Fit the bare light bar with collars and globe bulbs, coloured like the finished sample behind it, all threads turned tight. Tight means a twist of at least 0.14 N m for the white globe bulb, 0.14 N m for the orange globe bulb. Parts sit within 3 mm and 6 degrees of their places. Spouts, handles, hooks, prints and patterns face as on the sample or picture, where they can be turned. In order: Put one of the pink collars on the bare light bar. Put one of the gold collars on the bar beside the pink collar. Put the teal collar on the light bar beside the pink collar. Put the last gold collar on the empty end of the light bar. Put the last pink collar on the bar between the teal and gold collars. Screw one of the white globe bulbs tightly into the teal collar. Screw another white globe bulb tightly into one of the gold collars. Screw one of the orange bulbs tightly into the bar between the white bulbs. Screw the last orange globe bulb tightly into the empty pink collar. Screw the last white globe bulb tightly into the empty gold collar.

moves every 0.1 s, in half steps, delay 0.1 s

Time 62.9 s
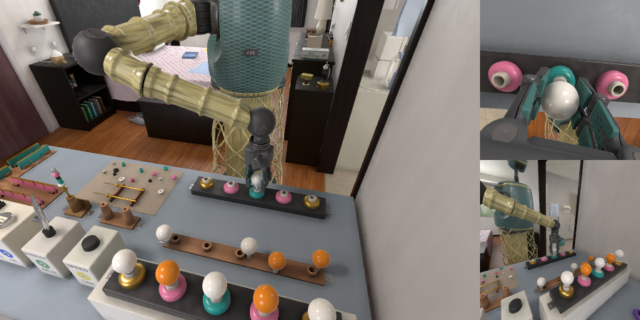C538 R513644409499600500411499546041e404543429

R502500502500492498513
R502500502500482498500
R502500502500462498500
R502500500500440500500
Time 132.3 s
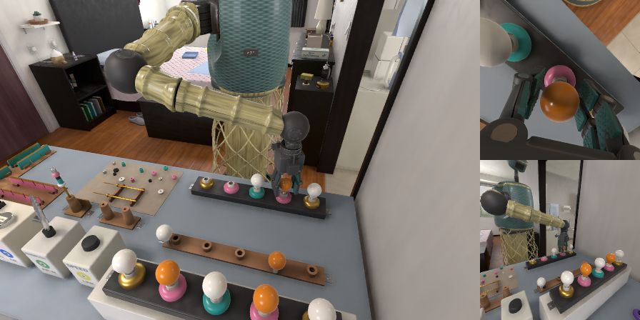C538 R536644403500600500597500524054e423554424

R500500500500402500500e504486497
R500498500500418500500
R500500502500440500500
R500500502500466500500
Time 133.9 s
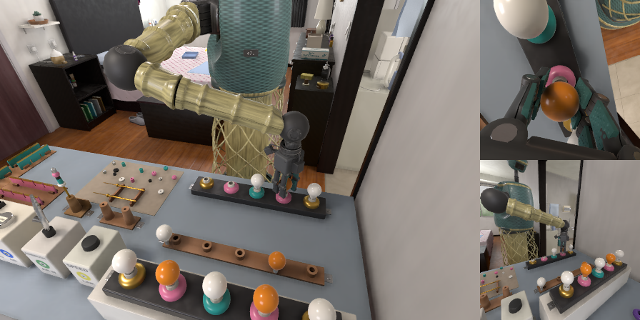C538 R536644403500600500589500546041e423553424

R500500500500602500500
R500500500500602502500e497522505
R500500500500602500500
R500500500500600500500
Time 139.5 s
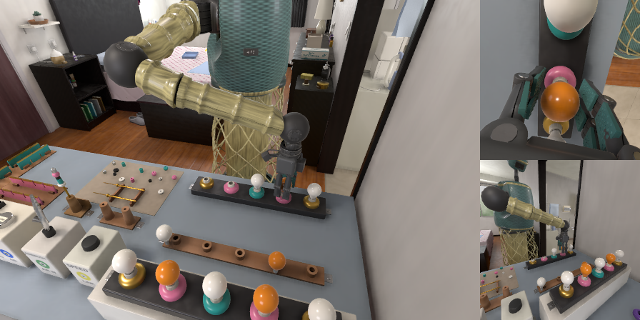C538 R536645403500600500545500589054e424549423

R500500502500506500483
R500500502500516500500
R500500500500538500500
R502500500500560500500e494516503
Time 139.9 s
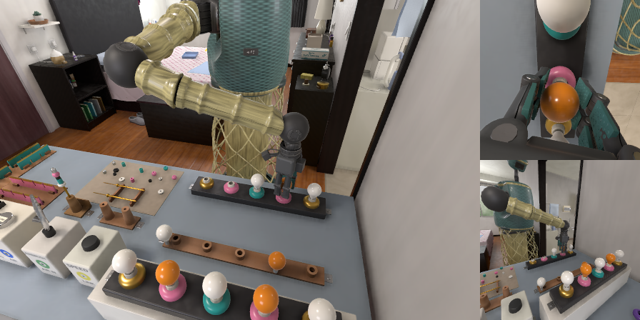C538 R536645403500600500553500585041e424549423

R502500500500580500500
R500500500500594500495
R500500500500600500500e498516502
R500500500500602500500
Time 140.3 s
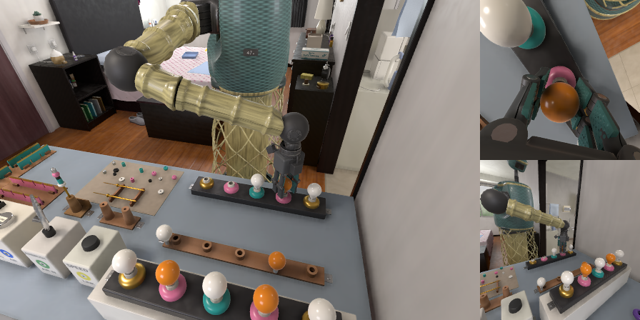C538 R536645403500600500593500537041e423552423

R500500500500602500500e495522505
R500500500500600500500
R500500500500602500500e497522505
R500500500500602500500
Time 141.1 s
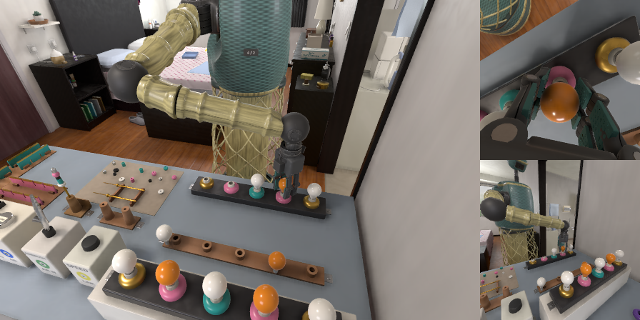C538 R536645403499600500533500405041e421562426

R500500500500602500500
R500500500500602500500
R500500500500600498500e495528509
R500500500500600498500
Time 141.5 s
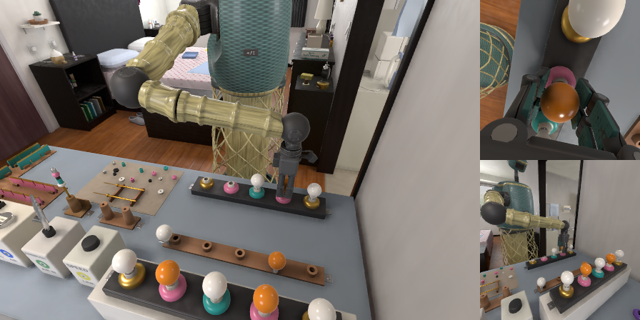C538 R536645403499600500467499405041e421566427

R500500500500602500500e494532511
R500500500500602500500
R500500502500602498500
R500500502500600498500e496530511
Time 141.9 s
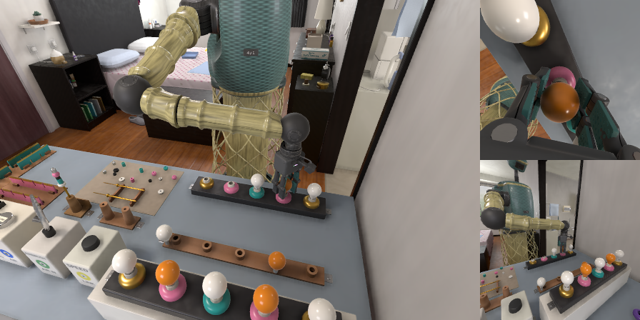C538 R536645403499600500411499455041e420573429

R500500502500600500500
R500500502500598500500e498534512
R500498502500582498500
R500498502500560498500
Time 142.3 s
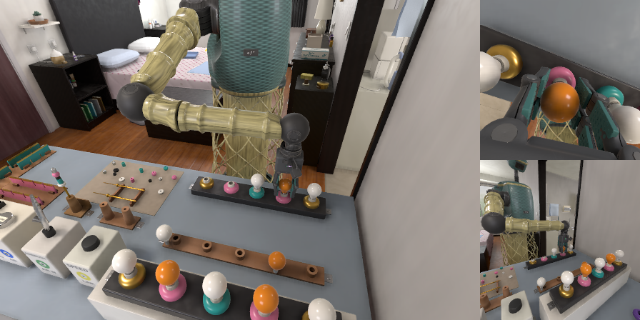C538 R536646403499600500405499532041e420580431

R500498502500532500500
R500498502500512500500
hold
hold
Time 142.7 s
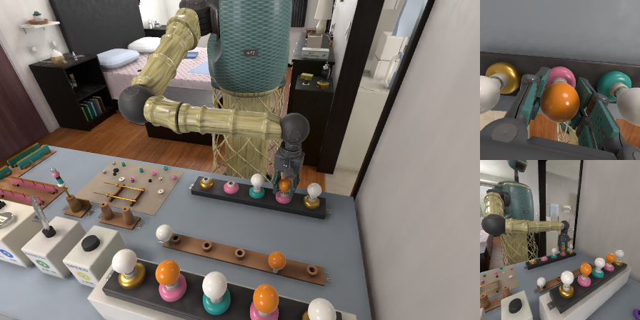C538 R536646403499600500411499546041e420581432

R500498502500494498513
R500498502500484498500
R500498502500462500500e500494498
R500500500500438500500
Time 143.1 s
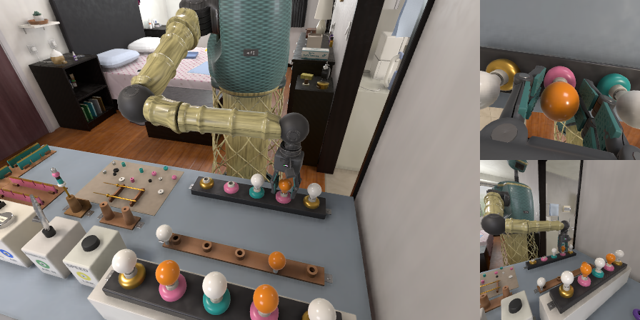C538 R536645403500600500408500538054e420581432

R502502500500418500500
R500500500500406500500e500472490
R500498500500400500500
R500500500500400500500
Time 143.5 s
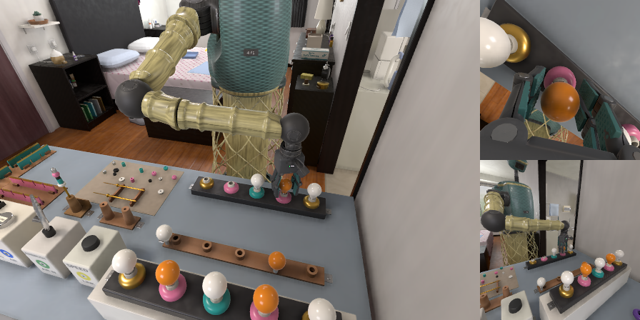C538 R536646403499600500406499467054e420575429

R502498500500398500500e501474492
R500500500500398500500
R500500500500400500500
R500498500500398500500e503472491
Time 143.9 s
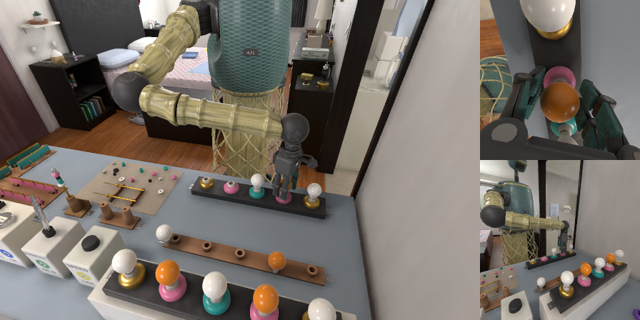C538 R536646403499600500446499416054e420570428

R500498502500398500500
R500500502500400500500e503478493
R500498500500400500500
R502500500500400500500e507476493
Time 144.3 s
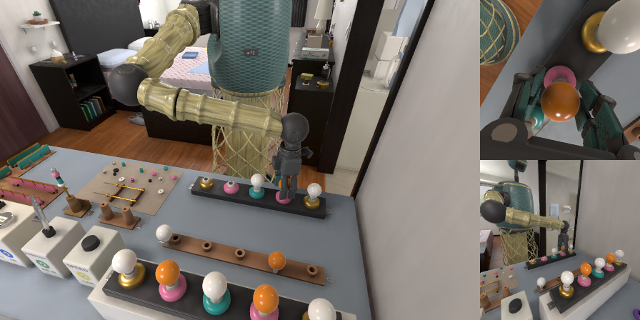C538 R536646403500600500529500404054e421563426

R500500500500398500500e505482495
R500500500500398500500
R500498500500398500500e503480495
R500498500500400502500
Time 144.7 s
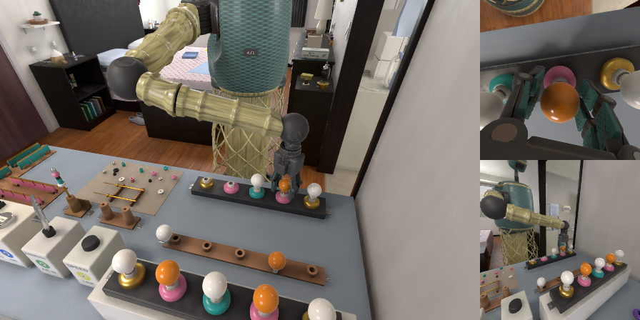C538 R536646403500600500587500451054e422558425

R500500500500400500500
R500500500500400500500e505480495
R500498500500398500500
R500498500500398500500e504488497
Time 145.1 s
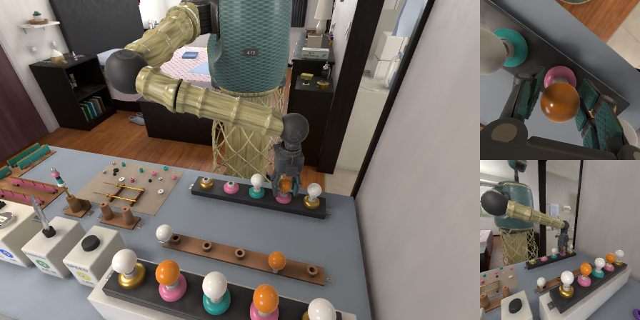C538 R536645403500600500599500515054e423554424

R500500502500398500500
R500500502500402500500
R502498500500418500500e506488497
R502500500500440500500
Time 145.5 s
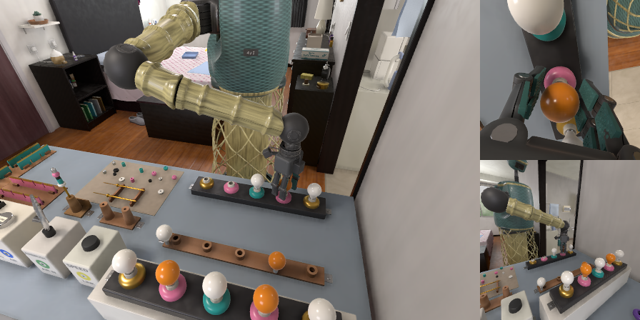C538 R536645403500600500563500578054e424551423

R500502500500468500500
R500500500
R500498502500498500500
hold
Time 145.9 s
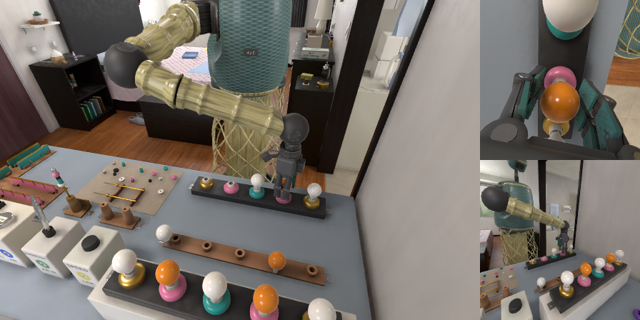C538 R536646403500600500546500589054e424550423

R500500500
R500500500500502500483
R500500500500506500500
R500500500500514500500
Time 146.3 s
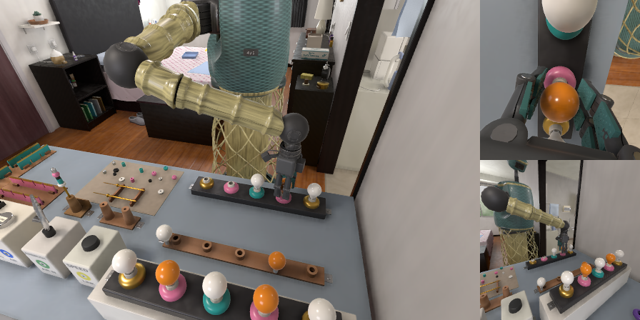C538 R536645403500600500546500589042e424550423

R500500500500536500500
R500500500500562502500e496514503
R500500500500584502495
R500500500500596500500
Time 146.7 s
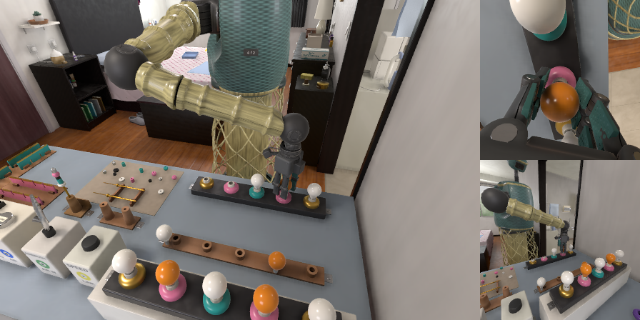C538 R536645403500600500574500568041e424551423

R500500500500602500500e498516502
R500500500500604500500
R500500500500604500500e495522505
R500500500500604500500
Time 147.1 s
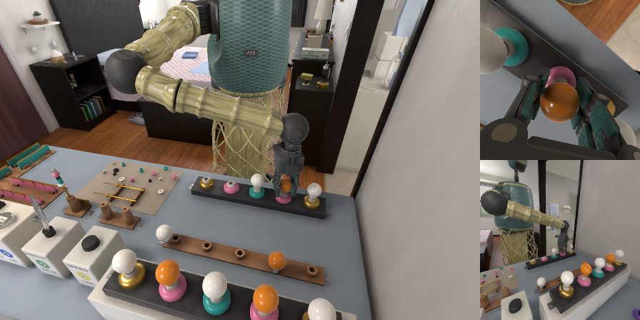C538 R536646403500600500600500498041e423554424

R500500500500604500500e497522505
R500500500500604500500
R500500500500606500500e495526507
R500500500500606500500
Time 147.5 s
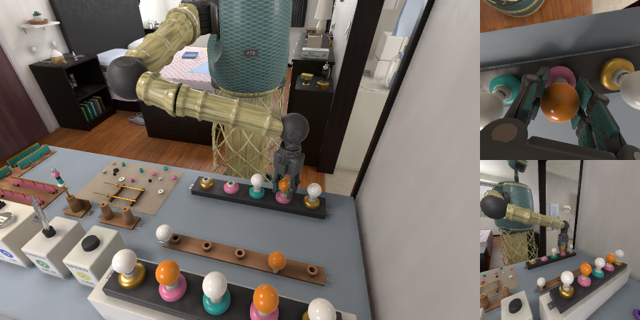C538 R536646403500600500569500428041e422559425

R500500500500604500500e495526507
R500500500500604500500
R500500500500604500500e497526507
R500500500500604500500
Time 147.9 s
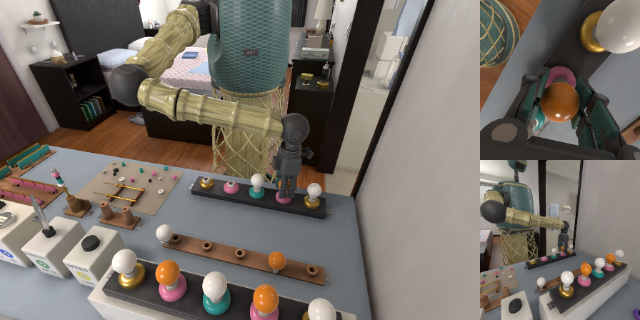C538 R536646403499600500498500400041e421564426

R500500500500604500500e495528509
R500500500500604500500
R500500500500604498500e496532511
R500500500500604498500
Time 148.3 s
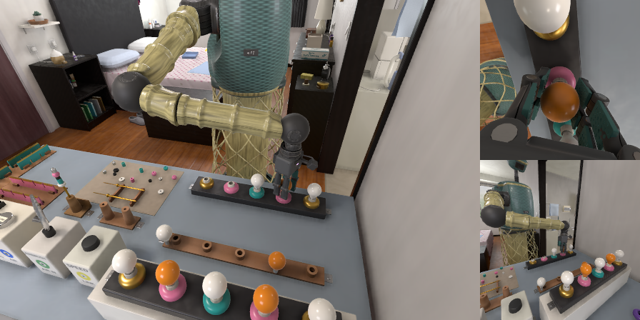C538 R536646403499600500428499431041e421570428

R500500502500604500500e498532510
R500500502500604500500
R500500502500602498500e498534512
R500500500500592498500
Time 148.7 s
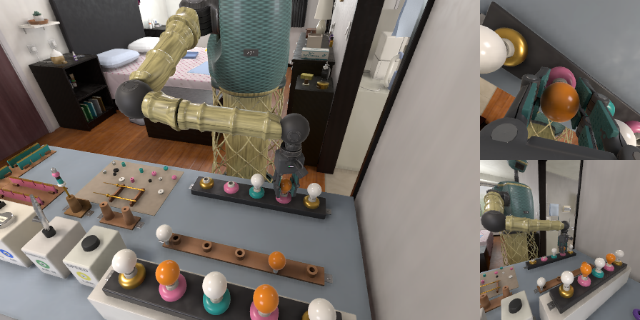C538 R536646403499600500400499501041e420577430

R500500500500580498500
R500500500500562498500e500524510
R500500500500546498500
R500500500500526498500
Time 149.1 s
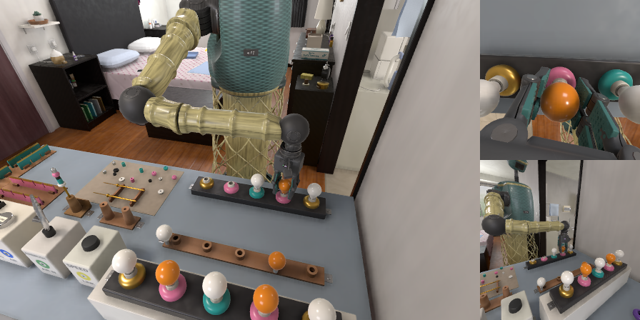C538 R536646403499600500415499553041e420582432

hold
R500500500500500500500
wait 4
R500500500500510500500
R500500500500518498500
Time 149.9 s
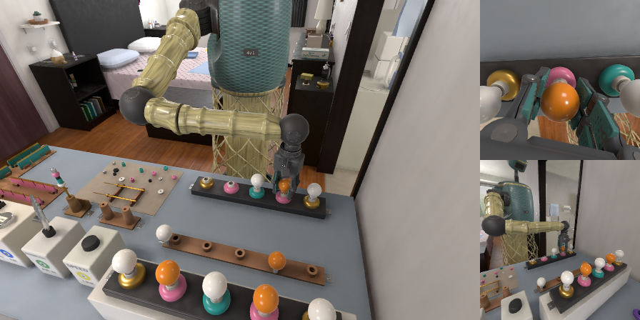C538 R536646403499600500418499557041e420583432

R500500500500518498500
hold
hold
R500500500500506500531
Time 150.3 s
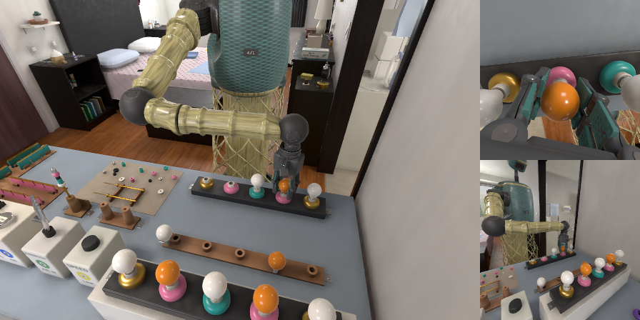C538 R536646403500600500421500562041e420584433

hold
hold
hold
hold
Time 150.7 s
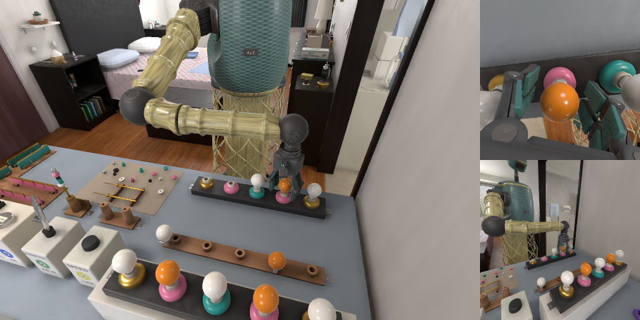C538 R536646403500600500422500563072e420584433

hold
R500496500
R500476500498498500500
R500454500498490500500
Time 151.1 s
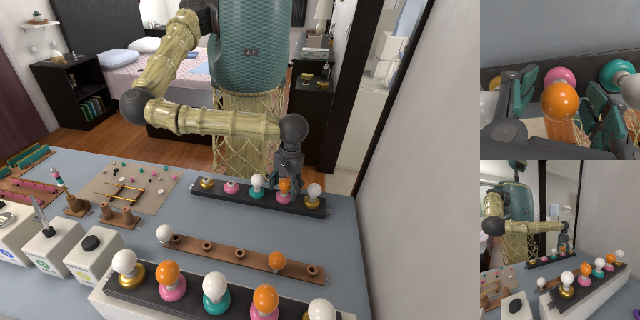C538 R536645403500600500423500563072e420584433

R499438494500468500500e498462486
R497434482500446500500e498454484
R491448455500430500500e500450484
R486464431500420502500e500454486
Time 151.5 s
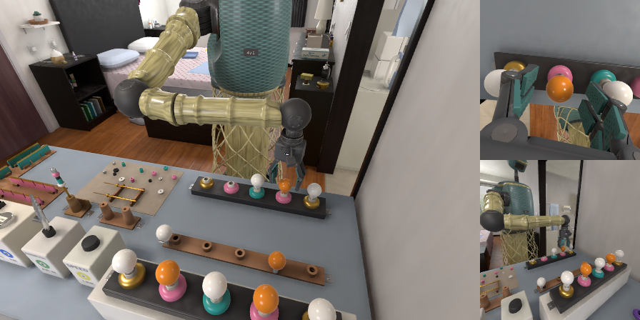C538 R535632400500600499408501538072e419576430

R482480420500414500500
R481492416500414500500
R481498416500416500500e511432480
R483500418498418500500e513410478
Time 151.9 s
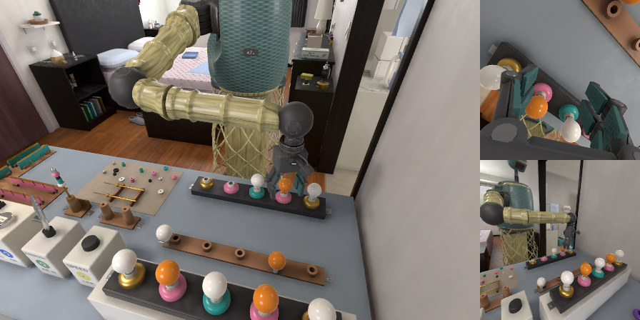C538 R531629383500600501403500476072e420567427

R481498418498418500500e516430483
R482498420498418500500e517470491
R482500420498420500500
R481500418498420500500
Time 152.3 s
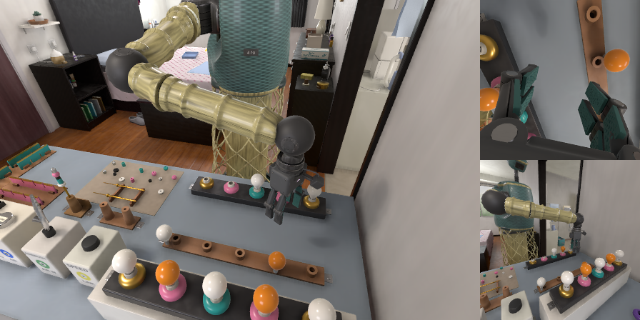C538 R527629365500600500434500425072e424553423

R484500420498420500500
R484504422498420500500
R485518427498424500500
R484532436498430500500e534520497
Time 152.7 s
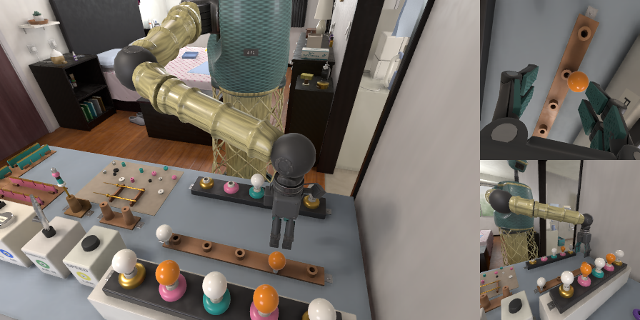C538 R524630347500600500488500401072e431552422

R489540457498452500500e526530500
R495540481498478500500e514524502
R499524496498492500500
hold
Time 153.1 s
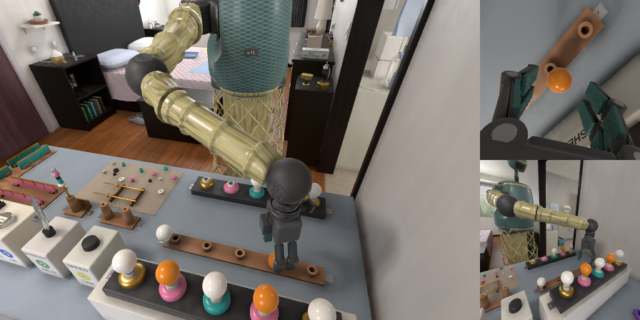C538 R521637339500600500517500402072e437556421

R502502502
hold
hold
R500516502
